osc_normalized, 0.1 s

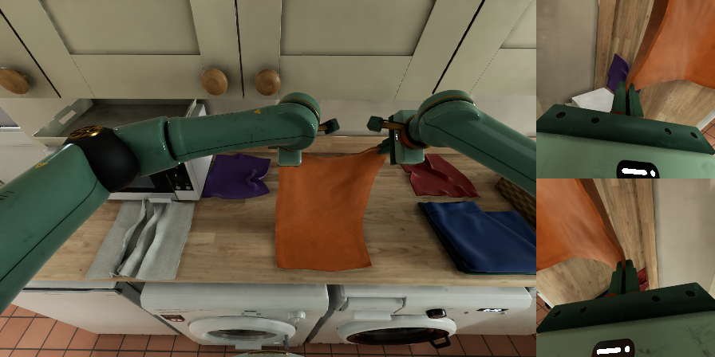R 557 -298 1244, 62 -1 -78, 78 -1 62, 3. L 551 -44 1245, 63 0 -78, -78 0 -63, 3. Base. Head 0 46. Camera 98 0 1605, 70 0 -72, 0 -100 0

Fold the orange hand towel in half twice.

[0.050, -0.003, -0.066, -0.001, -0.038, -0.001, 1.00, 0.049, 0.000, -0.066, 0.008, -0.044, 0.003, 1.00, 0.000, 0.000, 0.000, 0.000, 0.000]
